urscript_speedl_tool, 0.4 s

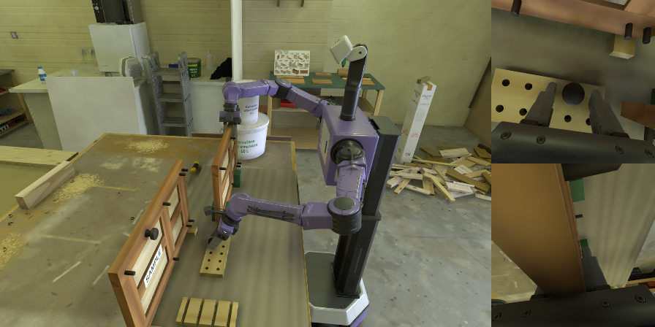R -72 582 1208, -4 93 -37, 99 0 -10, 28. L -119 805 791, -49 87 5, 10 0 100, 50. Base. Camera 866, 0 51 86, 100 0 0

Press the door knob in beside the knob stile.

speedl(in_tool([0.000, 0.000, 0.000, 0.00, 0.00, 0.00]), a=5) # right
rq_move(206) # right
speedl(in_tool([-0.001, 0.002, 0.001, 0.00, 0.00, 0.00]), a=5) # left
rq_move(228) # left
set_base([0.000, 0.000, 0.000])
